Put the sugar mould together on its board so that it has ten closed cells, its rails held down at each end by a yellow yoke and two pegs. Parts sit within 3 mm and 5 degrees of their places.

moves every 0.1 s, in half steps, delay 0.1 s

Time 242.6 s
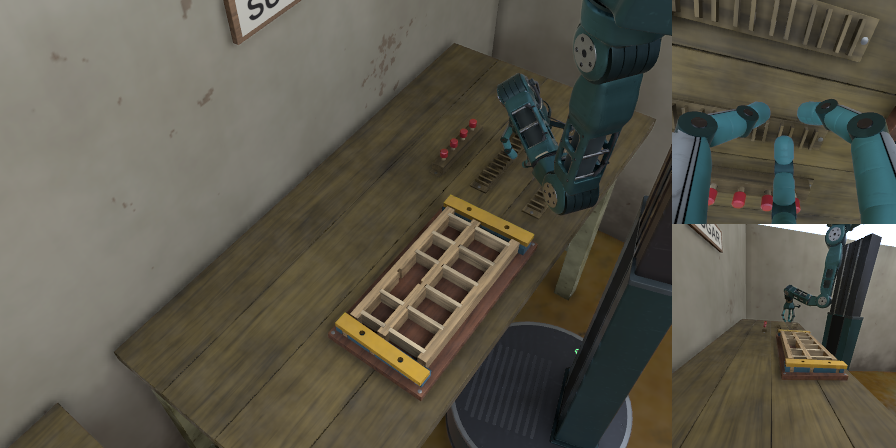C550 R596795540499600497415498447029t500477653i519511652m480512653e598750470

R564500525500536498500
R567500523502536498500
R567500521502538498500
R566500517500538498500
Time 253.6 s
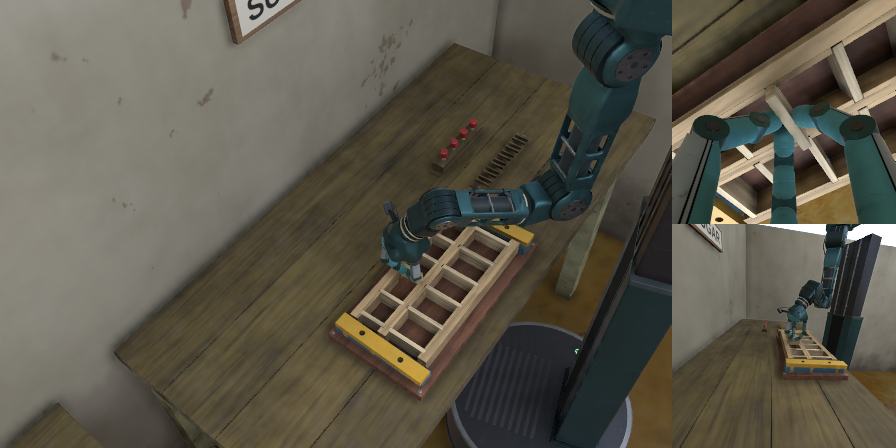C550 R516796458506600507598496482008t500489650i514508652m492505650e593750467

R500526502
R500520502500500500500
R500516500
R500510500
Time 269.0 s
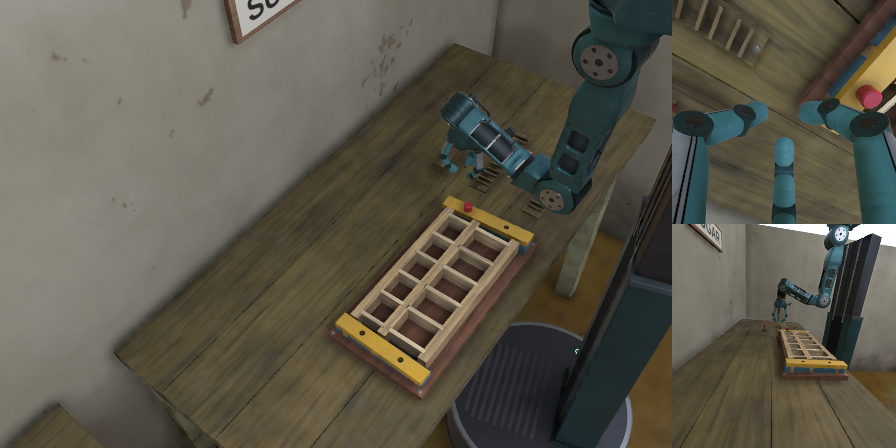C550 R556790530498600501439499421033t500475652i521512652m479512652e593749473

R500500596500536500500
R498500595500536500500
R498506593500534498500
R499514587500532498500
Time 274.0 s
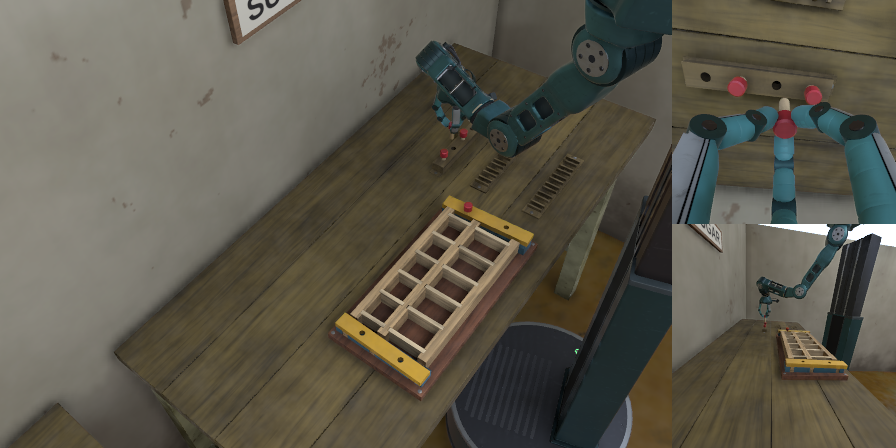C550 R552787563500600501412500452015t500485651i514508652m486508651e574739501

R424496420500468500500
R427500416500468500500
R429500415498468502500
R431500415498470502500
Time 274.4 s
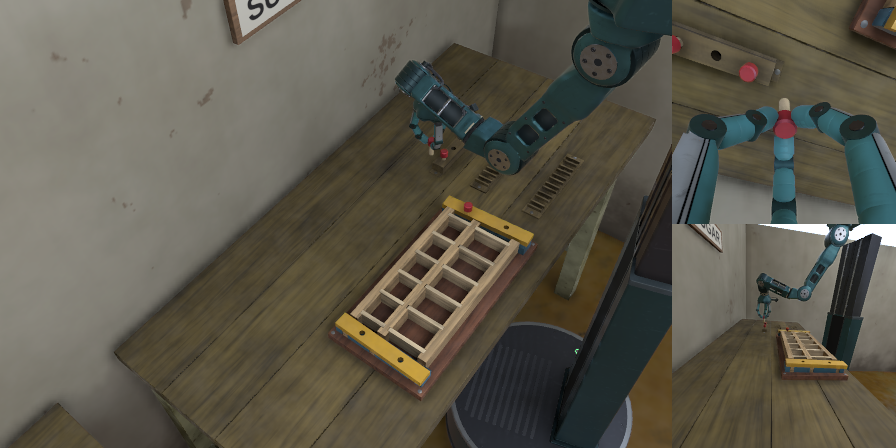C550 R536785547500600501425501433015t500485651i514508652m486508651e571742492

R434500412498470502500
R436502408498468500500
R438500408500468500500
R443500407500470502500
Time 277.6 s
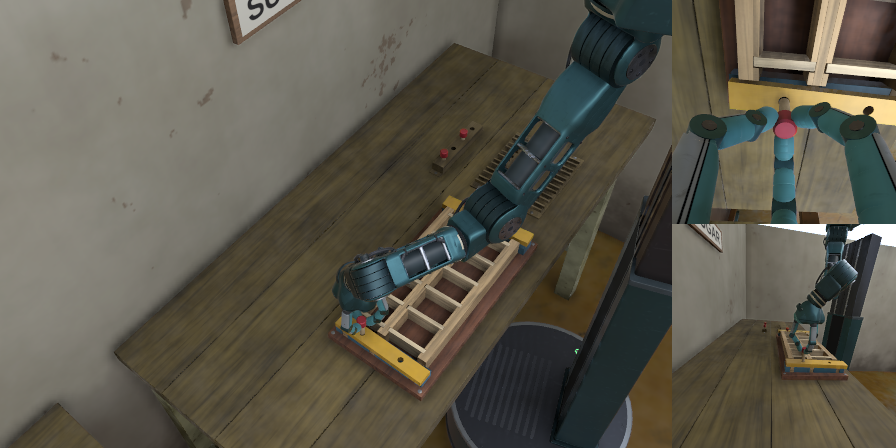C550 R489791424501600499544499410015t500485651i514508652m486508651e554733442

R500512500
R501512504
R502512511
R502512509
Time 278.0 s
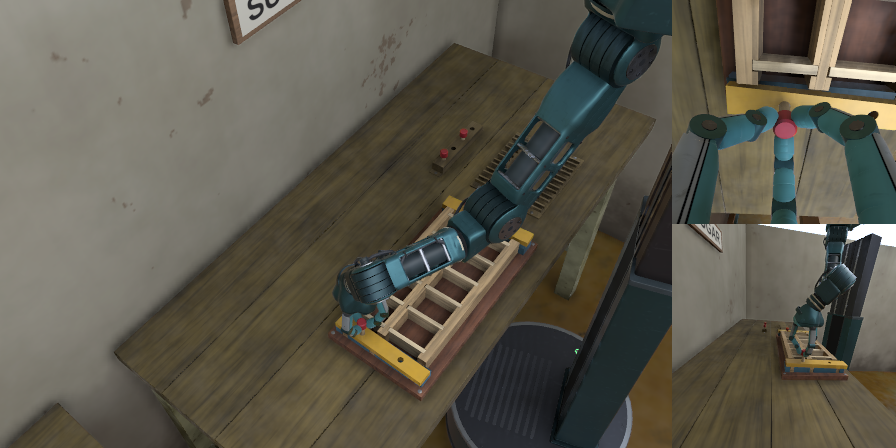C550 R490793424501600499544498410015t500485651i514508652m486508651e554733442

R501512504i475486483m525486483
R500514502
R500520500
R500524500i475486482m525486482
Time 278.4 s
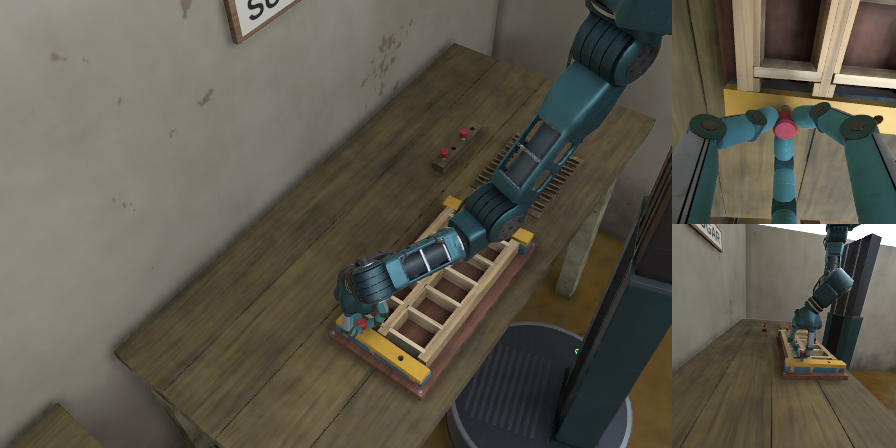C550 R490795425501600499544499410015t500485651i514508651m487508651e554733443

R502530500i474486482
R502538500t500520489i474486482m526485482
R502546500t500522487i473484480m527484480
R502546500t500523486i471483479m528484479
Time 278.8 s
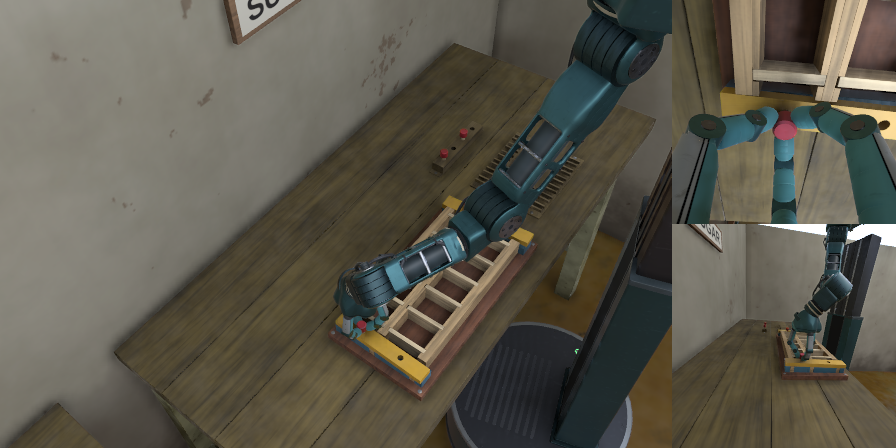C550 R489799425500600499544499410014t500485651i514508651m487508651e553732442

R502542500t500524486m529483479
R504538501
R504536501
R504518501
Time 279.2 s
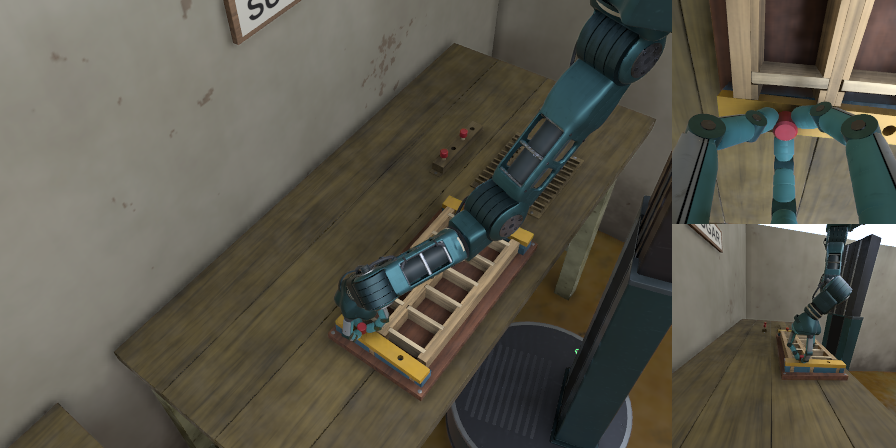C550 R489800425499600499544499410014t500486650i514508650m487508650e552732442

R504500501
R502498500
R502498500
R504498501
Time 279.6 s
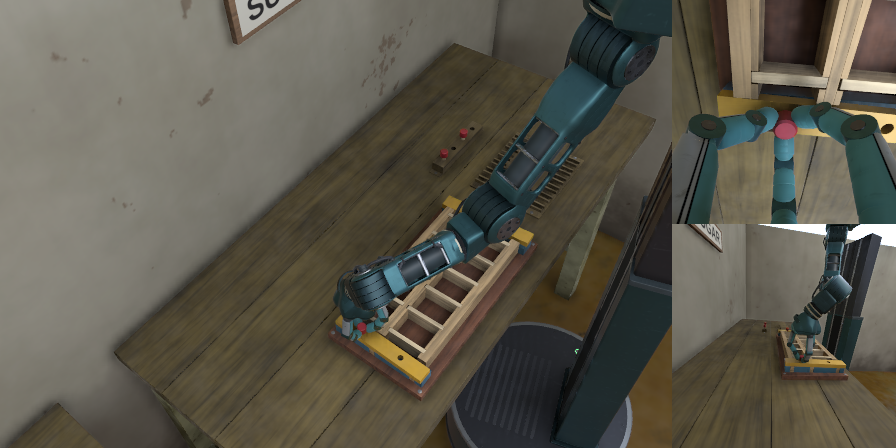C550 R489800425501600499544499410015t500485651i514508651m487508651e554733442

hold
Rt500518490i477487485m523487485
R500498500t500506497i492495496m508495496
Rt500499500i500500499m499500500
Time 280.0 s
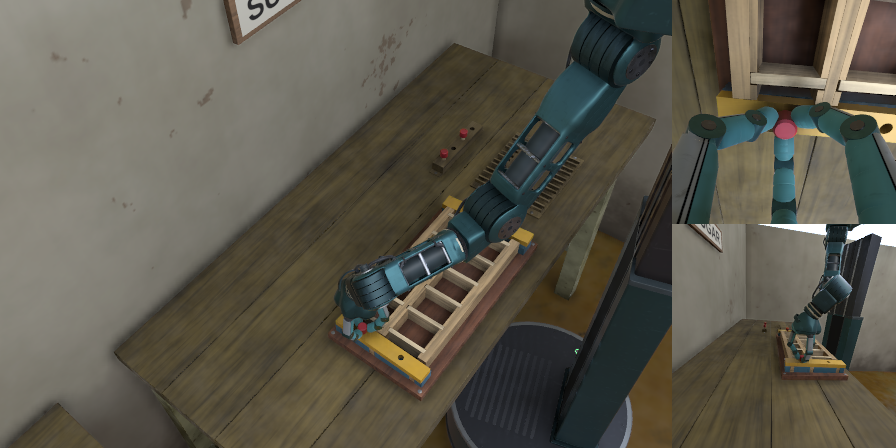C550 R490799425501600499544499410015t500485651i514508651m487508651e554733442

Rt500499500i501500500
Rt500499500i501501500m499501500
Rt500498500i501501500m499501500
Rt500495500i504502500m496502500
Rt500494500i505503500m494503500
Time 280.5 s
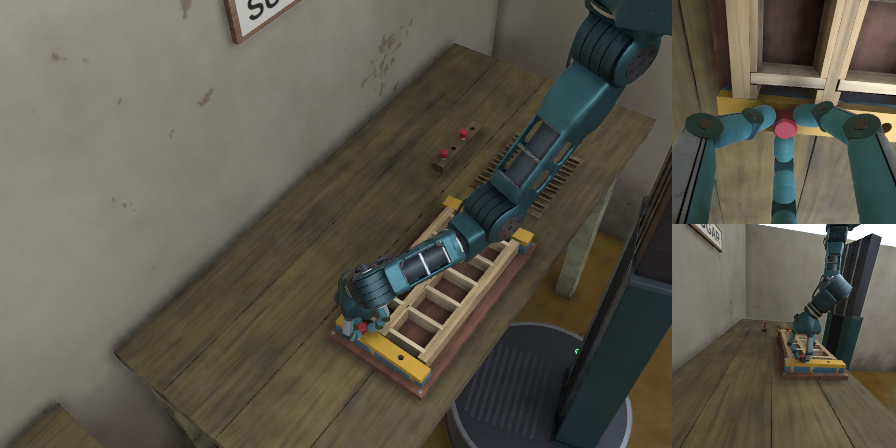C550 R490799425501600499544498410020t500482652i516509652m484509652e554733442

hold
Rt500497501
hold
R500498500i500500501m500500501
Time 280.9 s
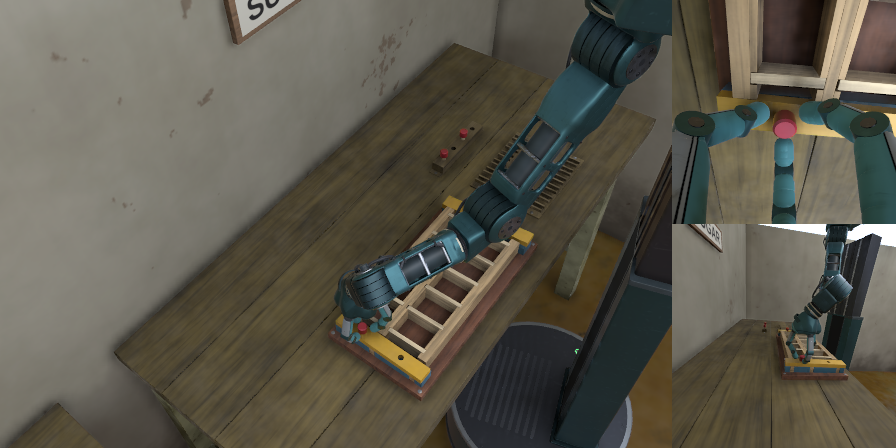C550 R490799425501600499544498410033t500476652i521512652m479512652e554733442

R500496500
R500486500
R503474505
R513462527
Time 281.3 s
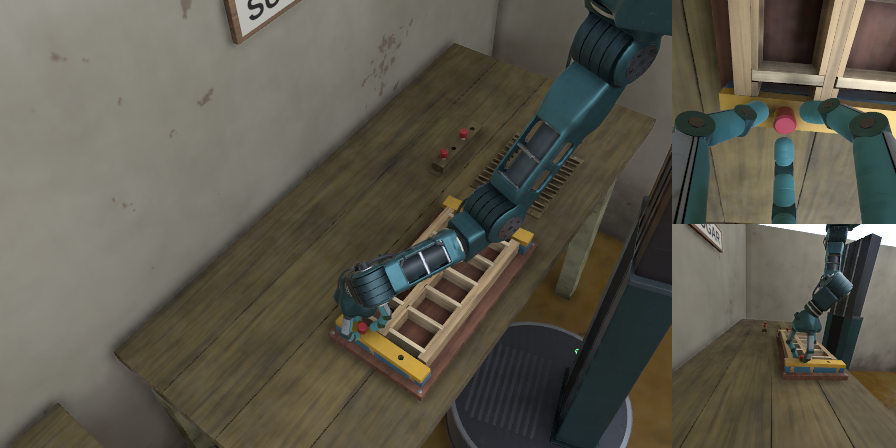C550 R490797425501600499544498410033t500475653i521512653m479512653e554733443

R526458554500502500500
R540470579500508500500
R547486593500512500500
R548496597500516500500
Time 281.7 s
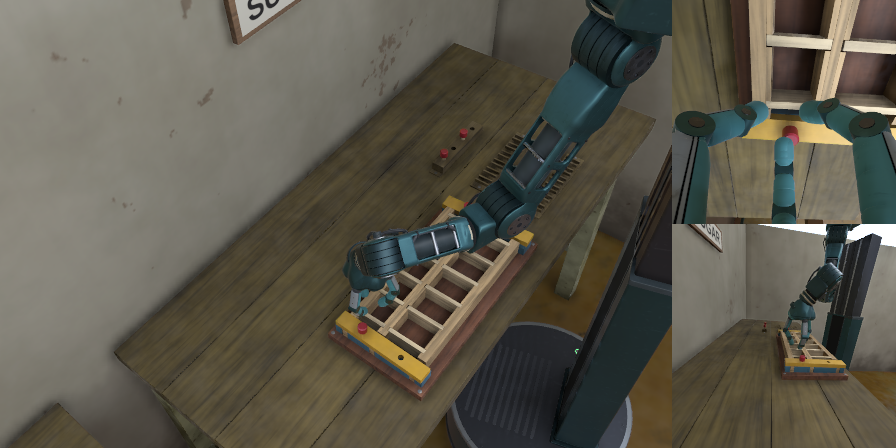C550 R496790438500600499540498409033t500475653i521512653m479512653e560739449

R548500599500520500500
R548502597500526498500
R548502597502530498500
R548500597502532500500
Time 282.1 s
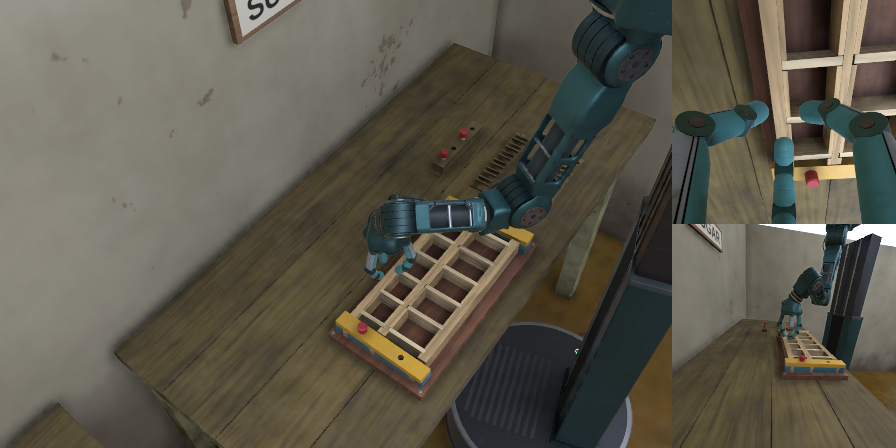C550 R506790459500600498525498403033t500475653i521512653m479512653e571745460

R548500597502534500500
R547500595502536498500
R544500590502538498500
R542500586502538500500
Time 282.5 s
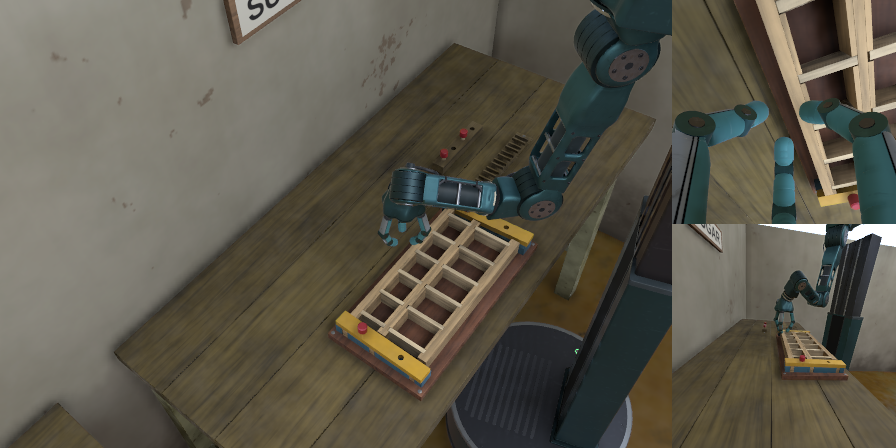C550 R516790479500600499499499400033t500475653i521512653m479512653e579748466

R542500586502538500500
R543500584502538498500
R541500583500536498500
R539500583500536500500
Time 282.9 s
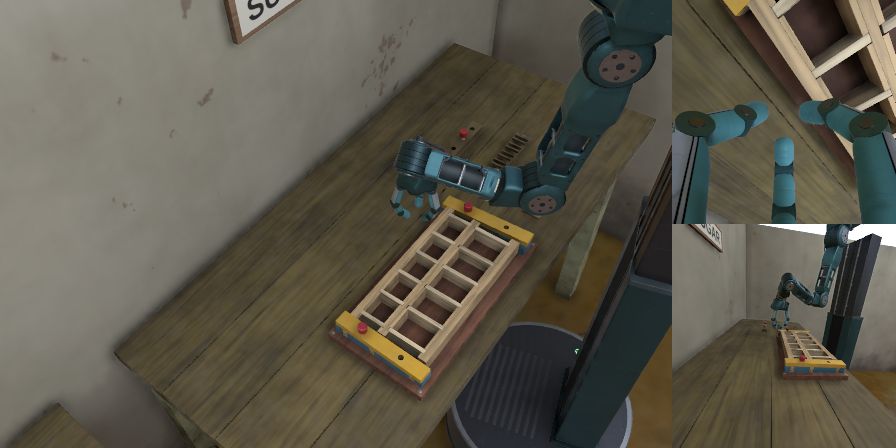C550 R525790498499600499471499404033t500475653i521512653m479512653e583748470

R539500583502538500500
R541498583502538498500
R542498586502536498500
R544500588502536498500
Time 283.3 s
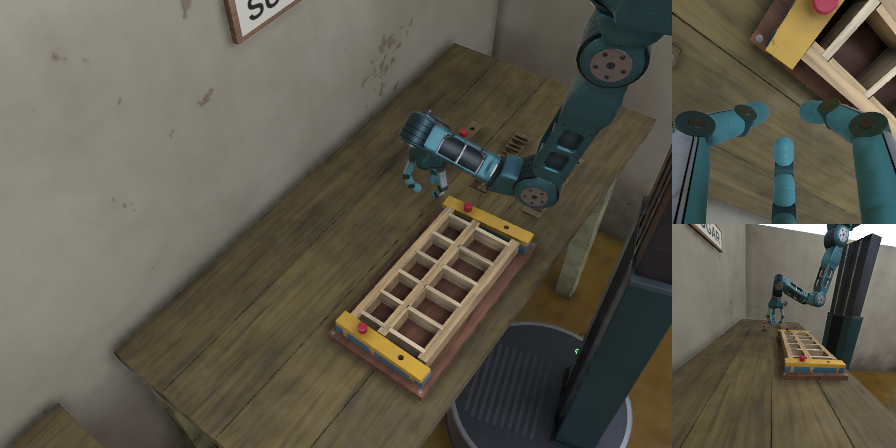C550 R534789516499600499446499416033t500475653i521512653m479512653e583748474

R546500590502538498500
R547500595502536498500
R546500597502534500500
R546500597500532500500
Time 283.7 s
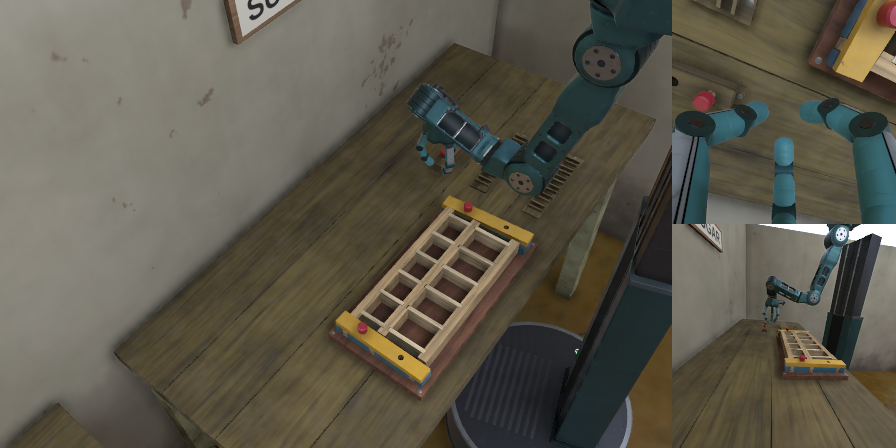C550 R544790536499600500425499433033t500475653i521512653m479512653e580747482

R548498597500530498500
R548498597502524498500
R548500597502520498500
R547506595502516498500
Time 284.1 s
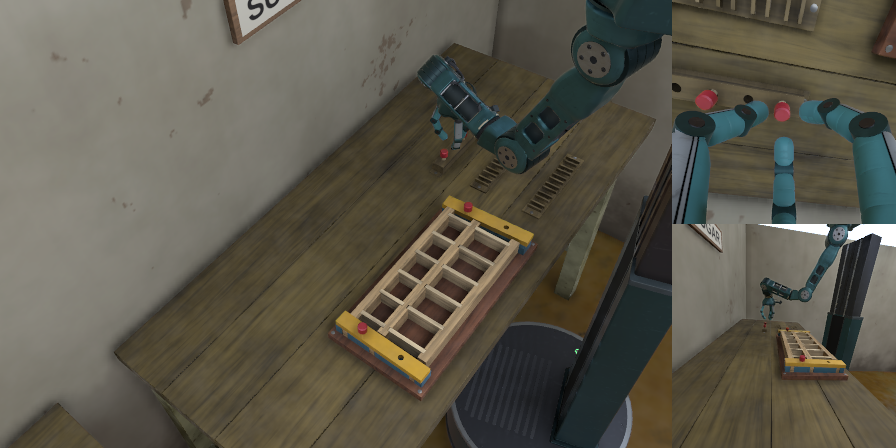C550 R554789557499600500413499450033t500475653i521512653m479512653e578743494

R542512588502512500500
R533522570
R523530547
R512530523
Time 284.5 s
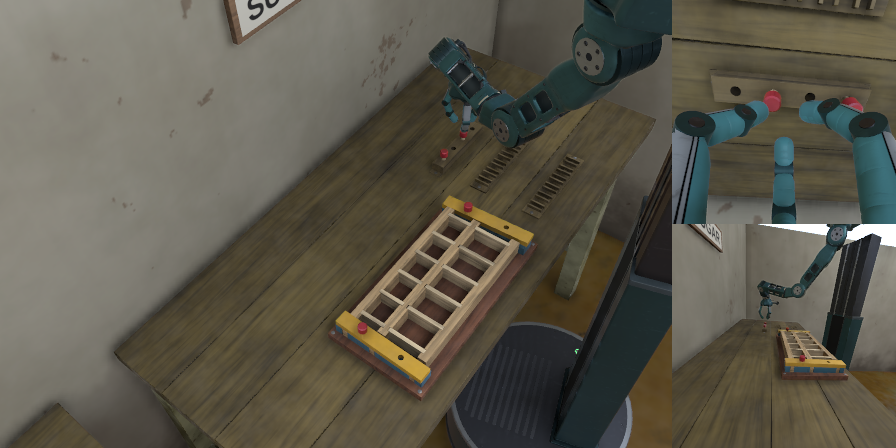C550 R562793574499600500410499456033t500475653i521512653m479512653e577737507

R503522507
R500512500
hold
hold
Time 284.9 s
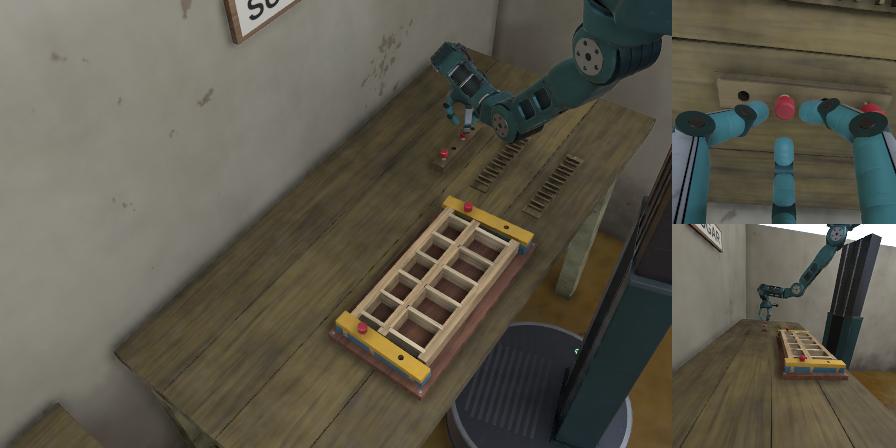C550 R563797576499600500410500456033t500475653i521512653m479512653e577736509

R500508500t500502499i498499499m502499499
R498516500t500501500i499499500m501499500
R498524498
R498528498498500498500
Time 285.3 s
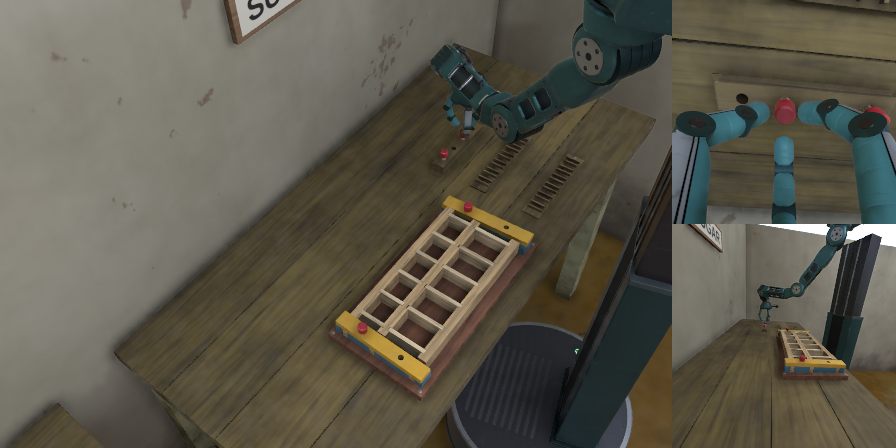C550 R563799576499600501410500456030t500477652i520512652m480512652e577736509

R500526500
R500516500
hold
hold
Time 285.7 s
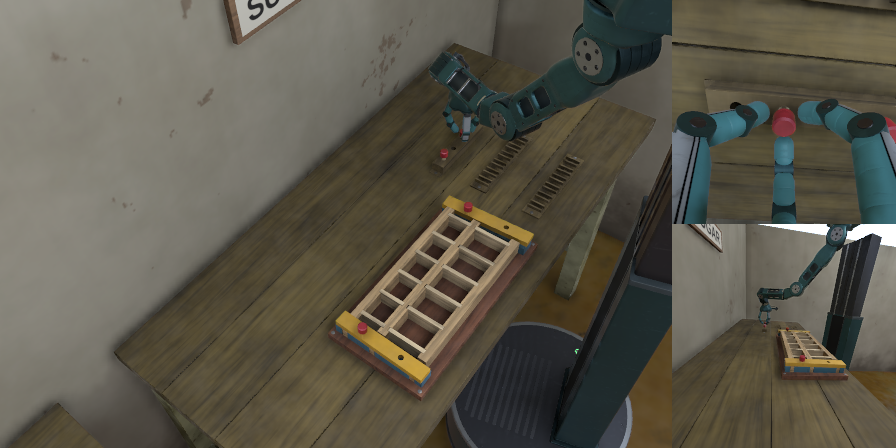C550 R563804576500600500410500456030t500476653i520512653m480512653e576735510

R500500500
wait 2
Rt500503500i497498500m503498500
Rt500505500i495497500m505497500
Rt500506500
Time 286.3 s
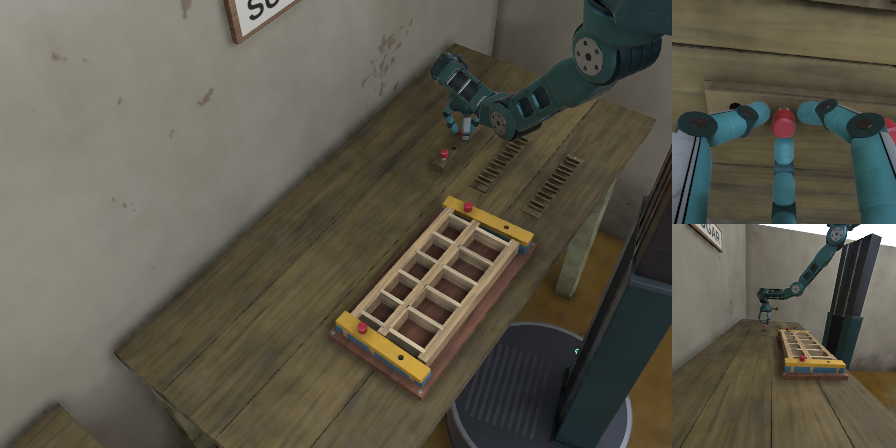C550 R563804576500600500410500456027t500478653i519511653m481511653e576735510

Rt500506500i495497500m505497500
Rt500503500i498499500m503499500
Rt500509495i488493493m512493493
R500498500t500517490i478487485m522487485
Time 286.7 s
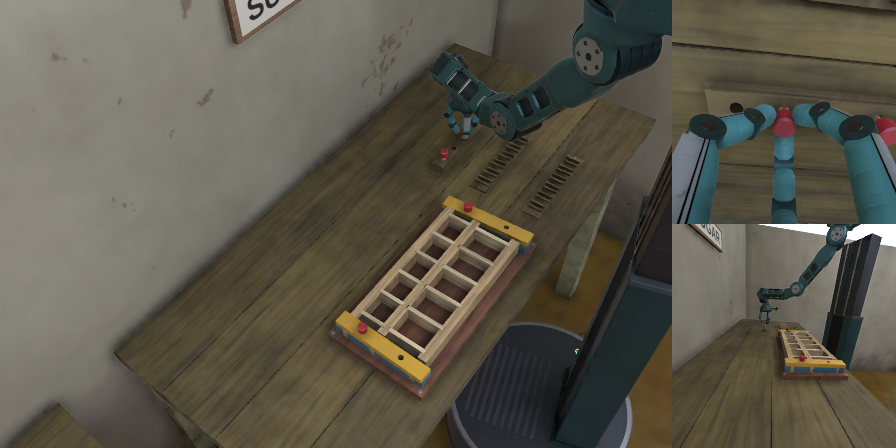C550 R563804576500600500410500456019t500483653i515509653m485509653e576735510

R500492500t500518490i476486484m524486484
R500484500i478487485m523487485
R500468500t500519489i476486483m524486483
R500456500
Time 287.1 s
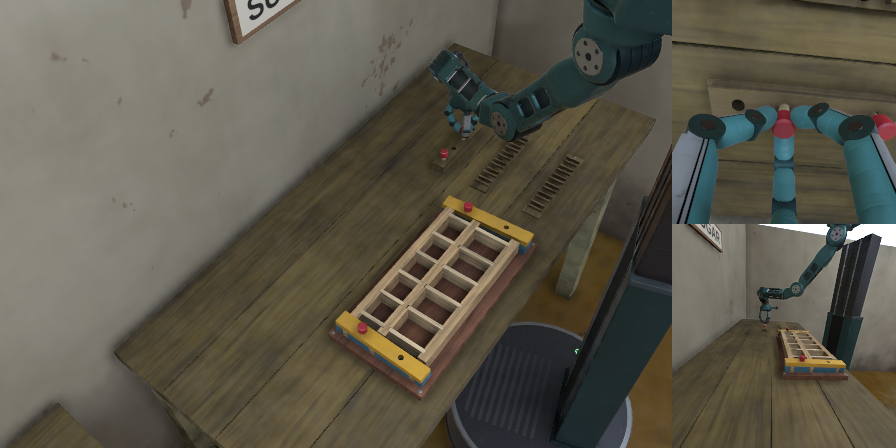C550 R563802576500600500410500456015t500484652i513508652m486508652e577735510

R500452498
R500456498i475486483m525485482
R500468500t500520489
R500482500i475485482
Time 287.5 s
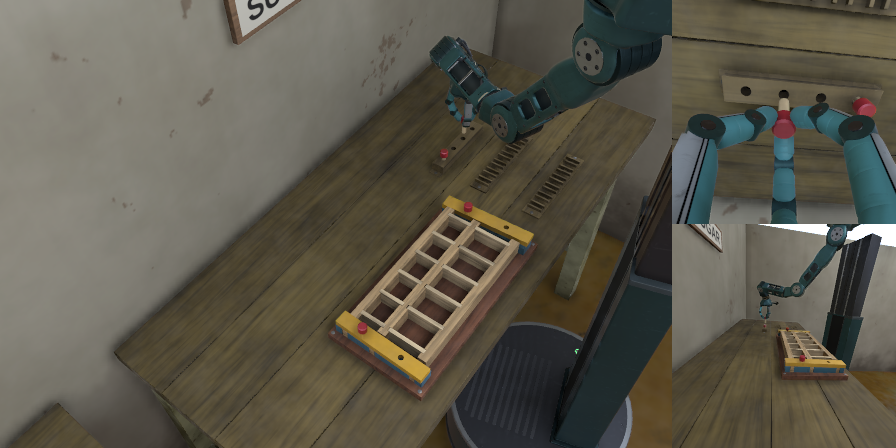C550 R563792576500600500410500456015t500485651i513508652m486508652e577736509

R500492500
hold
hold
R500486500
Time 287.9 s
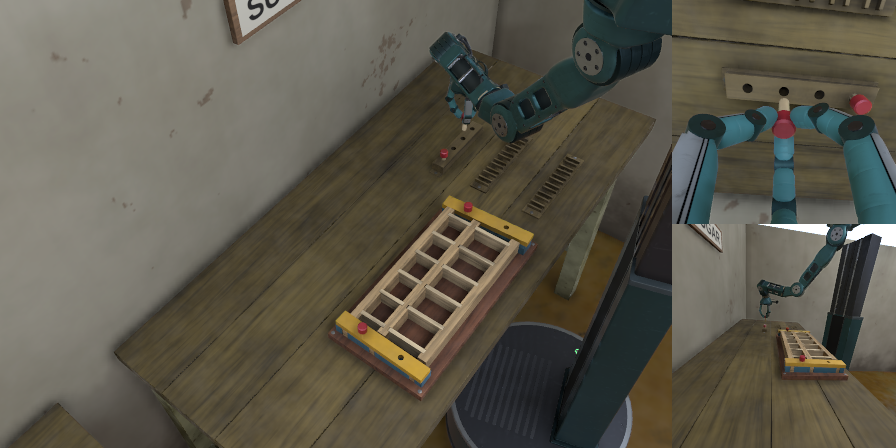C550 R563790576501600500410500456015t500485651i513508651m486508652e577736510

R496472497
R481460482502492500500
R463456462500482500500
R442468440500472500500
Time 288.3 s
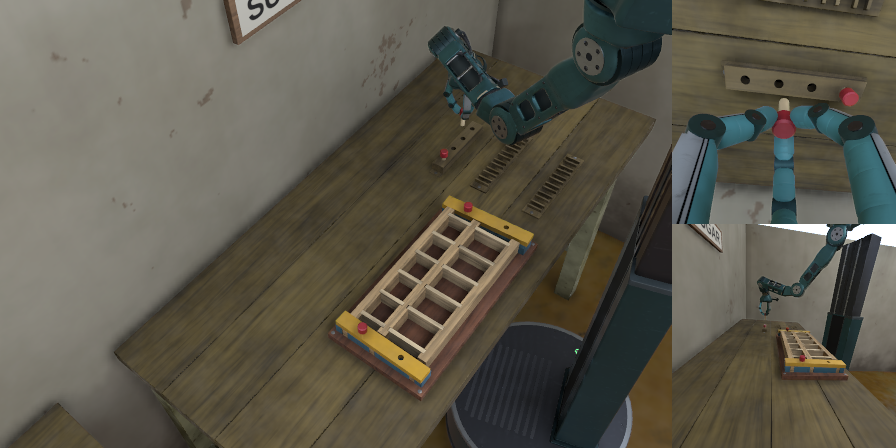C550 R560784573500600501412501453015t500485651i513508651m486508652e576736508

R431484425500466500500
R429496417500464500500
R431500415498464502500
R435500414498464502500
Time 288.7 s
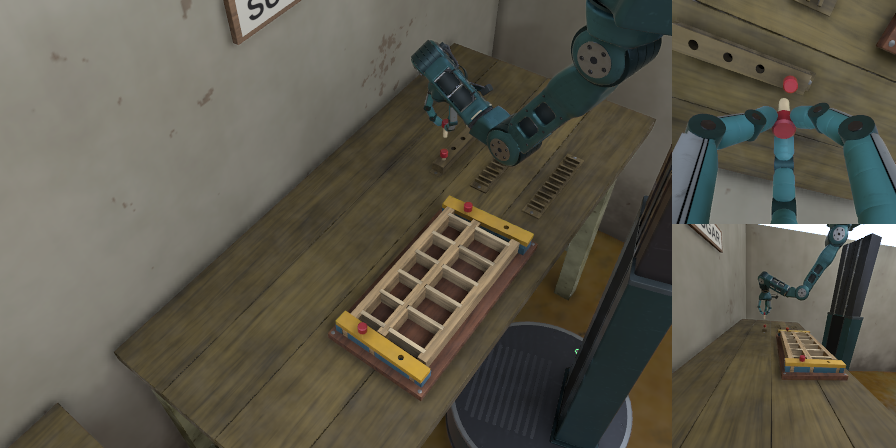C550 R546781557500600501426501432015t500485651i513508651m486508652e574741498

R438500412500464500500
R440500411500464500500
R442502409498466502500
R447502406498466502500
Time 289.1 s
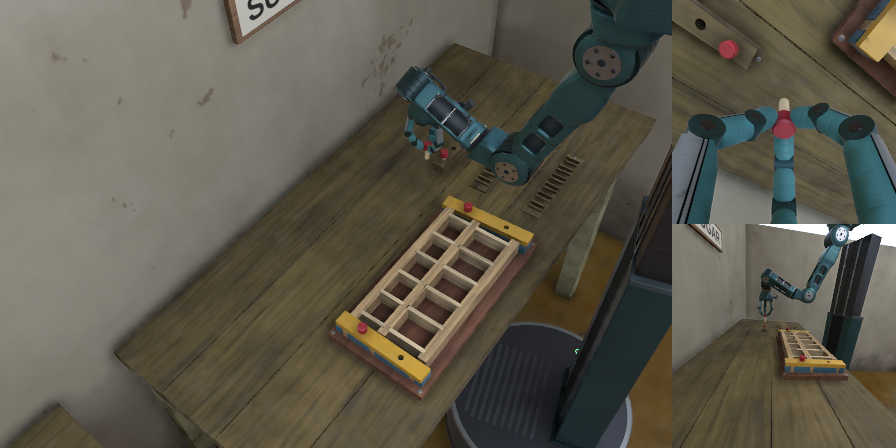C550 R533781538500600501447501415015t500485651i513508651m486508652e574744487

R449500405498466500500
R451500405500466500500
R454500403500466502500
R458500400498466502500
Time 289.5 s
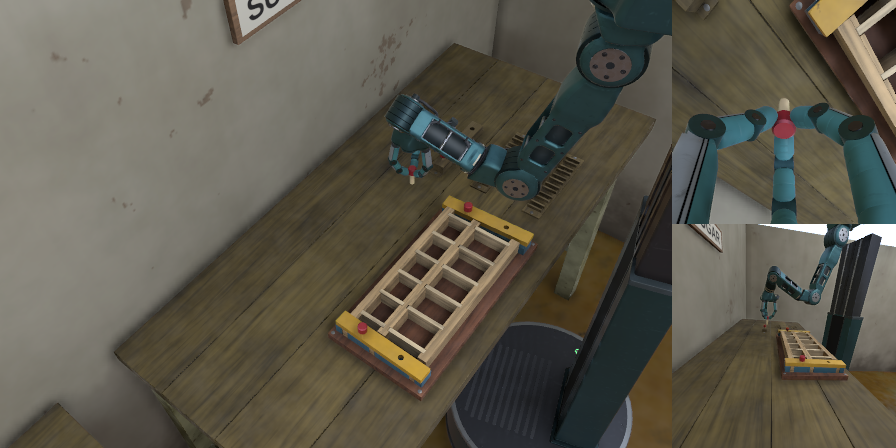C550 R522781518500600501470501405015t500485651i513508651m486508652e574746478

R461500399498466502500
R465502399498464500500
R467500398498464500500
R469500396498466502500
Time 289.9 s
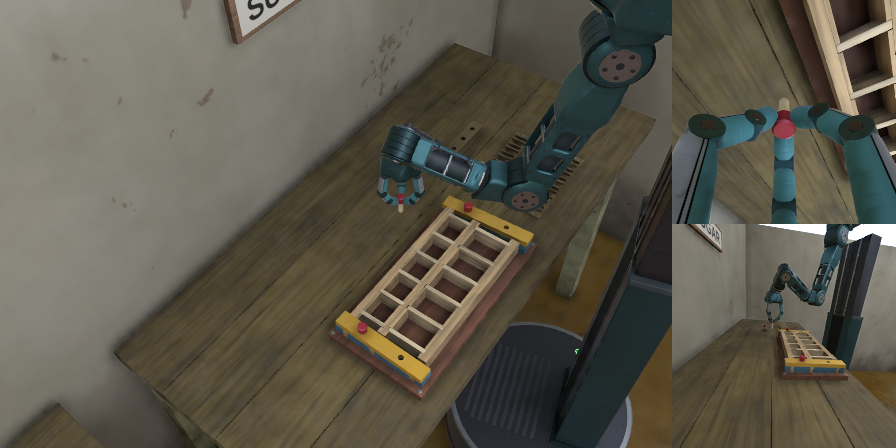C550 R514781496500600501496501400015t500485651i513508651m486508652e575746471

R471500397498466502500
R476500395498466500500
R480500394500466500500
R484500395500466502500
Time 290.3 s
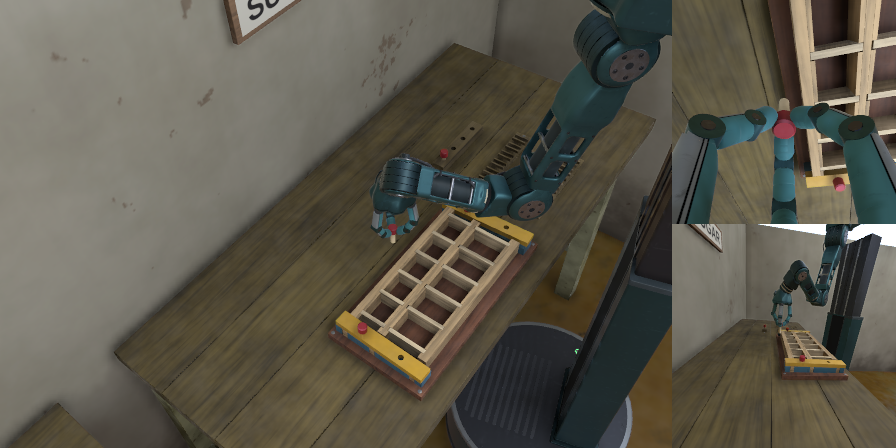C550 R509781473500600500521500402015t500485651i513508651m486508652e574746465

R486500393498464502500
R488500394498464500500
R492500393498464500500
R496500393498464500500
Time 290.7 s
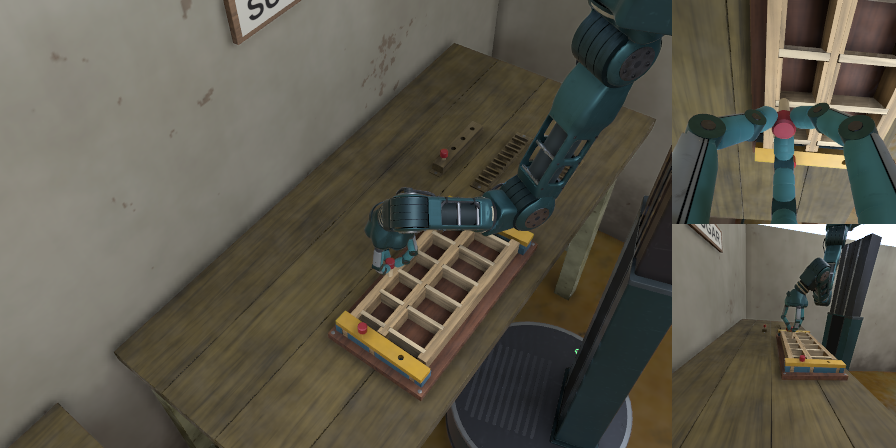C550 R506781450499600501546501411015t500485651i513508651m486508652e572745458

R499500392498464500500
R503500393498464500500
R507502393498464500500
R509508400498464500500
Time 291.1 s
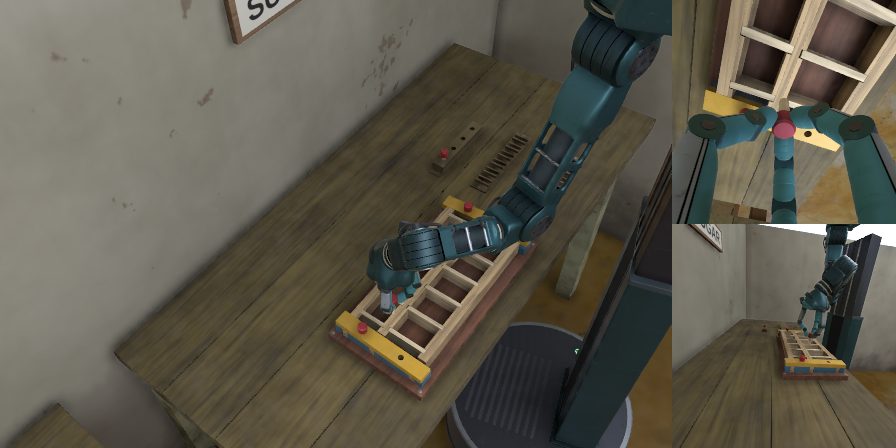C550 R506781427500600500568500427015t500485651i513508651m486508652e571743450

R510516408498468502500
R509528432498476502500
R506534460498486500500
R503530484500494500500
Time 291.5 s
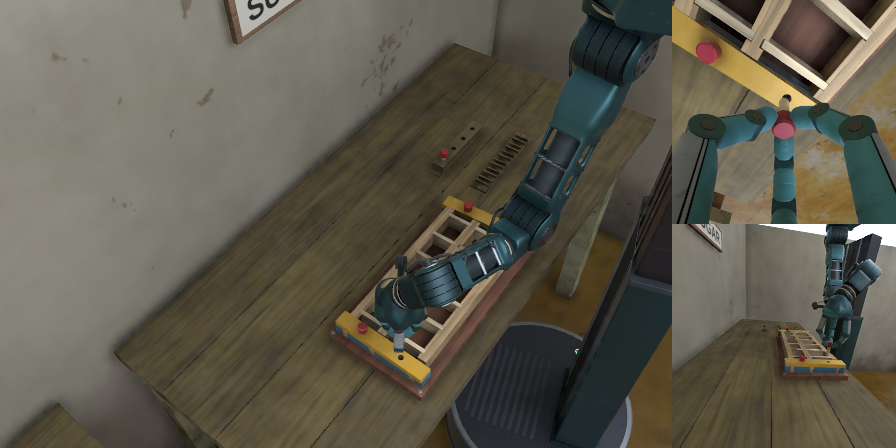C550 R508786409500600500582500443015t500485651i513508651m486508652e571741443

R501522496t500519489i475486483m526484481
R500512502
hold
R500500500
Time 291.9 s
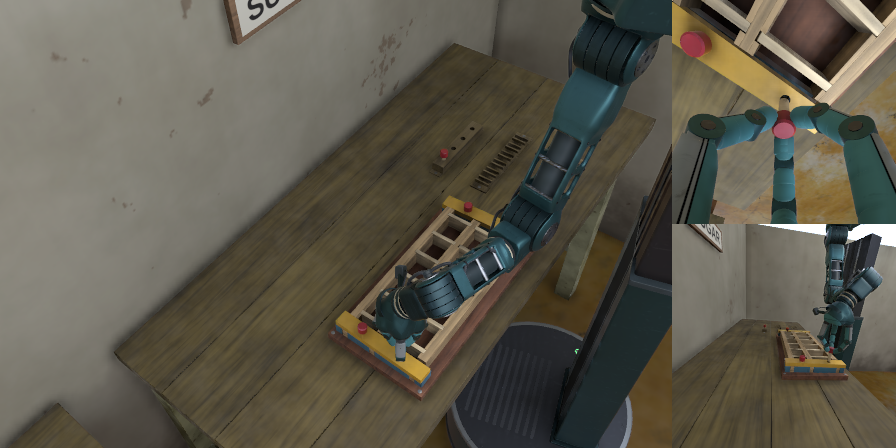C550 R509790408500600500583500444015t500485651i513508652m486508652e571741443

hold
hold
R502502502498500500500
R502504502
R502508502498500500500
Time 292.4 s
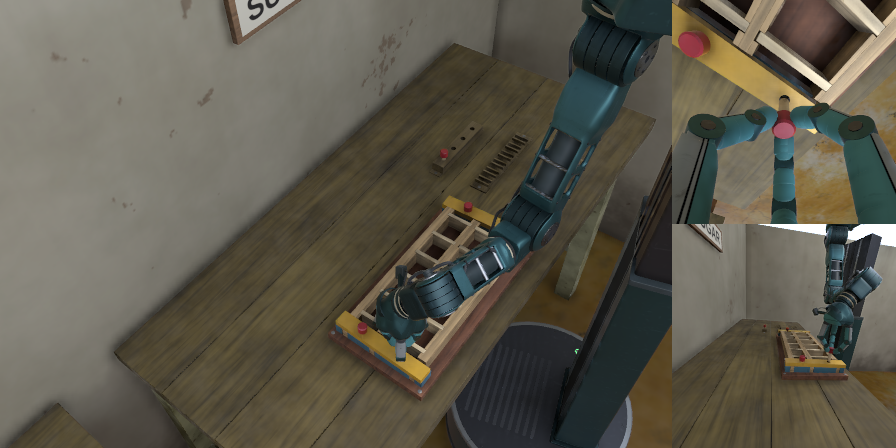C550 R509790408500600499583500444015t500485651i513508652m486508652e571742443

R500510500
R500512500
R500512500
R502512502
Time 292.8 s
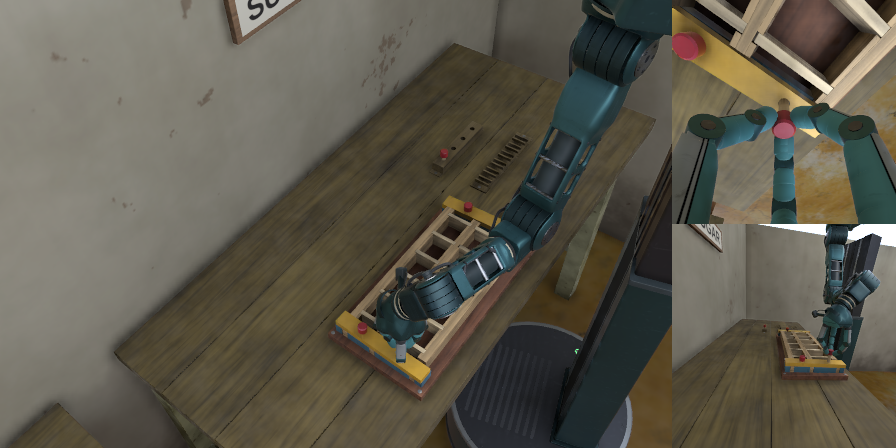C550 R509792408500600498583499444015t500485651i513508652m486508652e572742444

R504512503
R504512503
R502512502
R500514502
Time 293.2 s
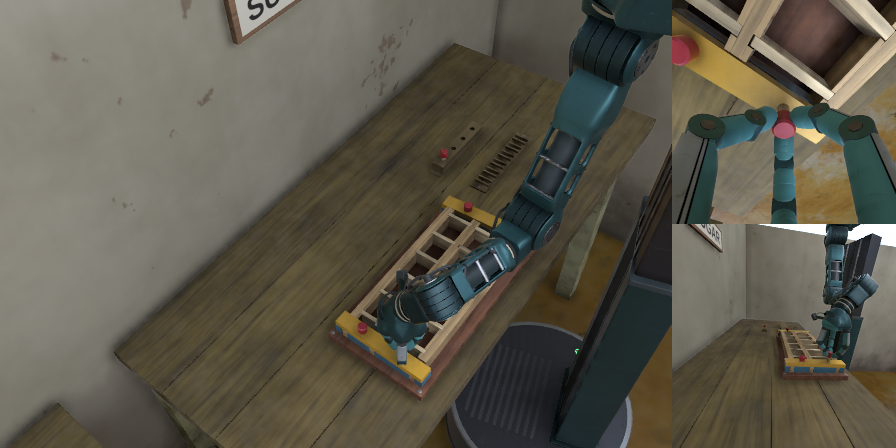C550 R509795409500600498583499444015t500485651i513508651m486508652e572742444

R500518500
R502524500
R502528500t500520489i475485482m526484480
R502534500i474485482m527483480
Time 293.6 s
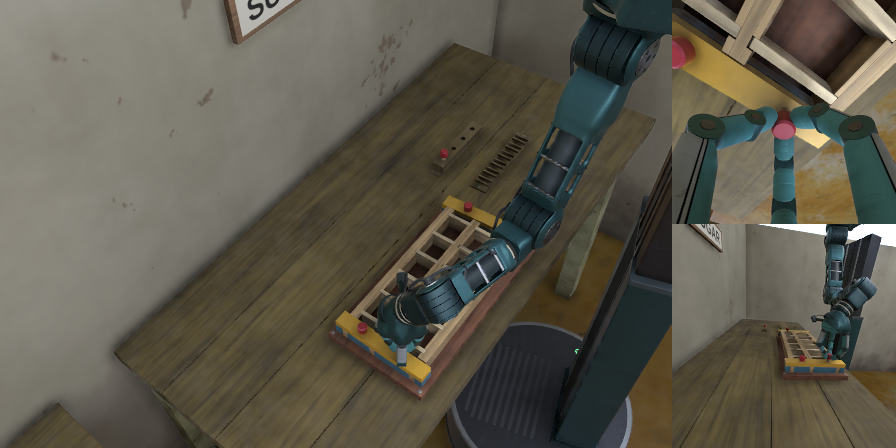C550 R509797409499600498583500444015t500485651i513508651m486508651e572742444

R502538500t500521488m527483479
R502538500i473485481m528483479
R502536500i473484480m528484480
R502536500t500522487i471484479m529484479
